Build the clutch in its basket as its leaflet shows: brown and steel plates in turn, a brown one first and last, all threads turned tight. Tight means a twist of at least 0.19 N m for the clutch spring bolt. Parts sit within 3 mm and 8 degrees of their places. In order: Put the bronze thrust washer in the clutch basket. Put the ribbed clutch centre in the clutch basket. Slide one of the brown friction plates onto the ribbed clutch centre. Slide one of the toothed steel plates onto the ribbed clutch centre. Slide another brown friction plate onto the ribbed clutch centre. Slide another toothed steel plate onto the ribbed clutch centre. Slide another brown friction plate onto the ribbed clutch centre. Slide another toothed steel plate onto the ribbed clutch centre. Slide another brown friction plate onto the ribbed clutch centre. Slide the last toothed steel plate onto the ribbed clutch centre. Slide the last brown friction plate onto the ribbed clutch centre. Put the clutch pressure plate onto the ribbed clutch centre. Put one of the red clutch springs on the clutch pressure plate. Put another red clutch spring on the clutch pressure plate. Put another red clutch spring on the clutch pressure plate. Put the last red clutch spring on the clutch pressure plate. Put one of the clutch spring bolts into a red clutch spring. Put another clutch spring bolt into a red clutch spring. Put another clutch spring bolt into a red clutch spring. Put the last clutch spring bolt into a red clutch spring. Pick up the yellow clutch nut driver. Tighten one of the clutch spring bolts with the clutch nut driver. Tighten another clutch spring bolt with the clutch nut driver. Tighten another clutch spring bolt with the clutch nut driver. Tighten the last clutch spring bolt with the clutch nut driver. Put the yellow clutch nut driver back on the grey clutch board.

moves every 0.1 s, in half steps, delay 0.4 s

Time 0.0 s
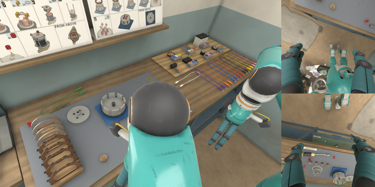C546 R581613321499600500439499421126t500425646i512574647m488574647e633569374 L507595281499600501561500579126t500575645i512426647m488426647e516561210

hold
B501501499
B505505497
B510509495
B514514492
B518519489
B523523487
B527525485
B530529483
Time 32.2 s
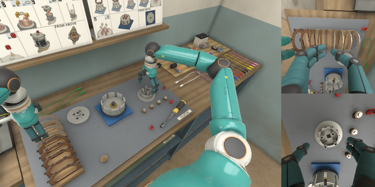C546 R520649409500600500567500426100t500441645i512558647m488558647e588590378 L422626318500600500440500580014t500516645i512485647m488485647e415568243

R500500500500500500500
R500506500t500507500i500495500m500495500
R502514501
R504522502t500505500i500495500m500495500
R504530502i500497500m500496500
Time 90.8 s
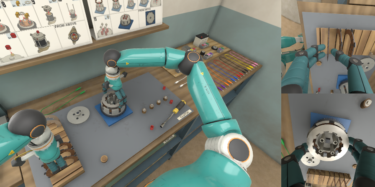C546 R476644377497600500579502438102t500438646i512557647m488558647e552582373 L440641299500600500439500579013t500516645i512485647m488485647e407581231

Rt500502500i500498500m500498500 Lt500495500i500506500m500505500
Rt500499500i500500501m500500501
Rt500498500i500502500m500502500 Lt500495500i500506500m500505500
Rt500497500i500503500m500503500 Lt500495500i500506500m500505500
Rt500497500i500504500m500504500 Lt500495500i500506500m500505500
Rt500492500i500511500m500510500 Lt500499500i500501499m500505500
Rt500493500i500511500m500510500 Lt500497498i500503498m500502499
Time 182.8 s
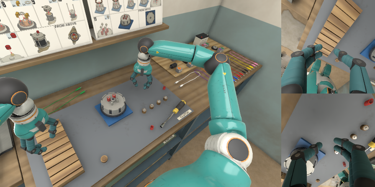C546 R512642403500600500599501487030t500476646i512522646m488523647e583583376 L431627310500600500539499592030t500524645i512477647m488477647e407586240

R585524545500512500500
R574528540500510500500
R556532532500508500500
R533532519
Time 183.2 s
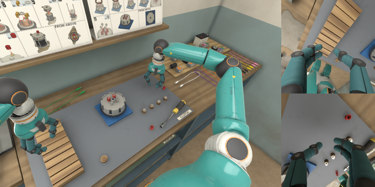C546 R531647414500600500597501478030t500476646i512522646m488523647e596587375 L431627310500600500539500592030t500524645i512477647m488477647e407586241

R515526507e502502501
R504516502e497498501
R498506499
hold
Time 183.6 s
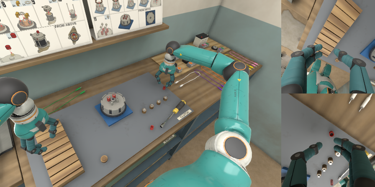C546 R547653422499600500595501470030t500476646i512522646m488523647e604590374 L431627310500600500539500592030t500524645i512477647m488477647e407586241

hold
hold
R502502505
R503508508
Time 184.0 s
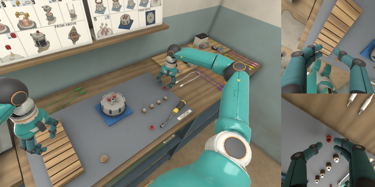C546 R549657423500600500595501470030t500476646i512522646m488523647e604590373 L431627310500600500539500592030t500524645i512477647m488477647e407586241

R503518508
R502524505499502497500
R501520503
R499514502500500500500
R500508500
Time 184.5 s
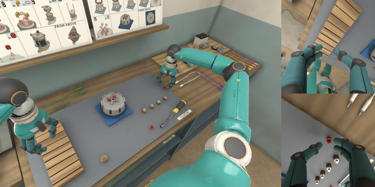C546 R549658424499600500595501470030t500476646i512522646m488523647e604591374 L431627310500600500539500592030t500524645i512477647m488477647e407586241

hold
hold
hold
Rt500506500i500496501m500494500
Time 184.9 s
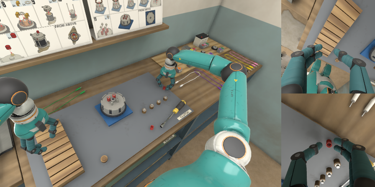C546 R549662425500600500595500469030t500476646i512522646m488523647e603592374 L431627310500600500539500592030t500524645i512477647m488477647e407586241

Ri500496501
Rt500506500i500495500m500494500
Rt500506500i500494500m500494500
Rt500506500i500494500m500494500
Rt500506500i500494500m500494500
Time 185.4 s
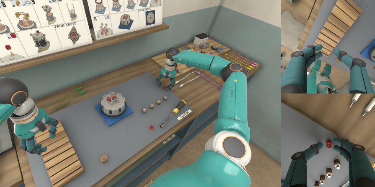C546 R549663425500600500595500469025t500479646i512521647m488520647e603592374 L431627310500600500539500592030t500524645i512477647m488477647e407586241

Rt500506500i500494500m500494500
Rt500501499i500493499m500498499
Rt500503498i500497498m500497498
Rt500507496i500495497m500495497
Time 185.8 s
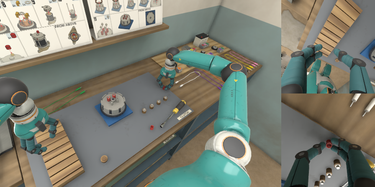C546 R549663425500600500595500469011t500486646i512515647m488513647e603592374 L431627310500600500539500592030t500524645i512477647m488477647e407586241

Rt500510496m500494498
Rt500507498m500496499
R500498500
R500496500t500506498m500495498
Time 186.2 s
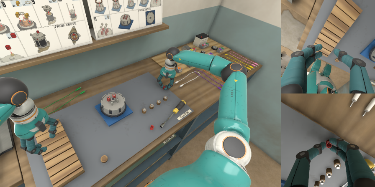C546 R549663425500600500595500469007t500487646i512512647m488511647e603592374 L431627310500600500539500592030t500524645i512477647m488477647e407586241

R496484498
R492468494t500507497
R476460485i500494498
R455460469500498500500
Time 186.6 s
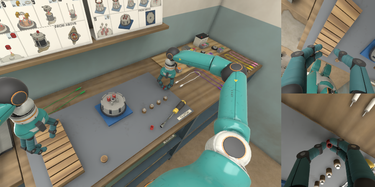C546 R549662425500600500595500469006t500488646i512512647m488511647e603592374 L431627310500600500539500592030t500524645i512477647m488477647e407586241

R435464455
R425468448500500500500m500494498e467480505
R420470444t500507497e460478506
R420470444e455480506
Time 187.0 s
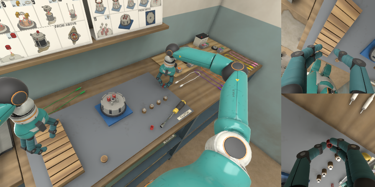C546 R546656422500600500595500469006t500489645i512512647m488511647e603590374 L431627310500600500539500592030t500524645i512477647m488477647e407586241

R420472444t500508497
R420472444
R418470443i500493498
R420470444
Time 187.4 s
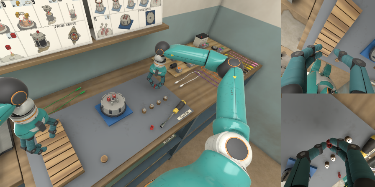C546 R529648411500600500595500470006t500489645i512512647m488511647e596587375 L431626310500600500539500592030t500524645i512477647m488477647e407586241

R420470444i500493497
R419470446m500493497e431476493
R417470445
R418472443
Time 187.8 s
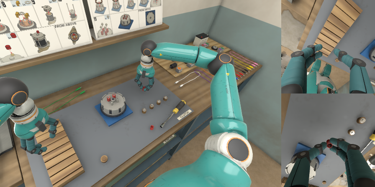C546 R512642398500600500595500470006t500489645i512512647m488511647e585583376 L431627310500600500539500592030t500524645i512477647m488477647e407586241

R425480446
R431490453
R448500465
R472508480
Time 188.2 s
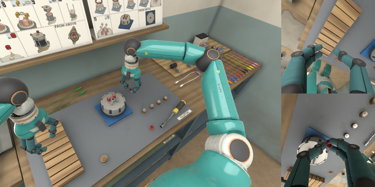C546 R494636386500600500595500470005t500489645i512512646m488510646e570579375 L431627310500600500539500592030t500524645i512477647m488477647e407586241

R489508491
hold
hold
R500500500502502501500 L500500500
